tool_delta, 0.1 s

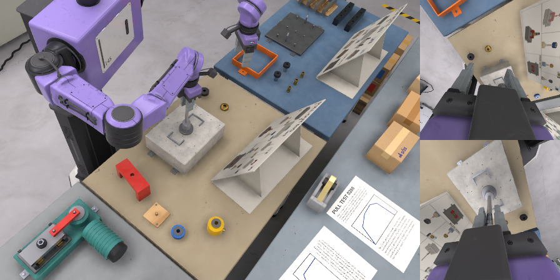R 3 1031 854, -1 100 0, -57 0 82, 21. L 198 954 1037, 0 100 0, 28 0 -96, 70. Base. Camera 1237, 7 82 56, 100 -8 0

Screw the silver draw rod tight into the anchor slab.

R500500500500500500479 L500500500 B500500500
